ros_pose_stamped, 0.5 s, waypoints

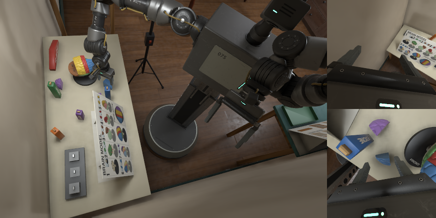R 261 -541 901, 2 6 -100, 19 -98 -6, 71. L 413 59 1430, 71 0 -70, -31 -90 -32, 110. Base. Camera 713 -112 1955, -43 -4 -90, -51 84 21
right_pose: {position: {x: 0.2614, y: -0.5414, z: 0.9014}, orientation: {x: -0.995, y: -0.094, z: -0.011, w: 0.031}}
right_gripper: {position: 0.0705}
left_pose: {position: {x: 0.4131, y: 0.0589, z: 1.4304}, orientation: {x: -0.899, y: 0.210, z: -0.374, w: 0.089}}
left_gripper: {position: 0.1100}
base: {forward: 0.0000, left: 0.0000, turn_left: 0.000}

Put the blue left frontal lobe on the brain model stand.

right_pose: {position: {x: 0.2461, y: -0.5406, z: 0.8318}, orientation: {x: -0.994, y: -0.091, z: 0.057, w: 0.030}}
left_pose: {position: {x: 0.4130, y: 0.0588, z: 1.4304}, orientation: {x: -0.899, y: 0.210, z: -0.374, w: 0.088}}
base: {forward: 0.0003, left: 0.0000, turn_left: 0.000}
